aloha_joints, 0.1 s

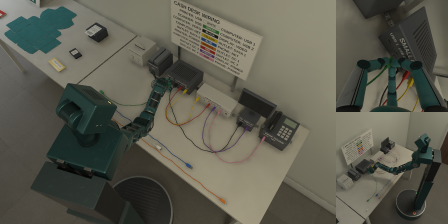R joints 5 37 69 27 -74 63, 733 -42 55, 68 -28 -68, -2 -93 36, 10, tips 0 -16 152, 6 4 148, -14 8 152. Torso joints 594. Base. Camera -212 -349 1292, 50 17 -85, 28 -96 -3
[0.087, 0.652, 1.196, 0.463, -1.291, 1.100, 0.07, 0.000, -0.016, 0.152, 0.006, 0.004, 0.148, -0.014, 0.008, 0.152, 0.594, 0.000, 0.000, 0.000]

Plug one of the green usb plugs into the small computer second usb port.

[0.090, 0.685, 1.153, 0.475, -1.296, 1.115, 0.00, 0.000, -0.010, 0.149, 0.007, 0.003, 0.148, -0.007, 0.002, 0.149, 0.594, 0.000, 0.000, 0.000]
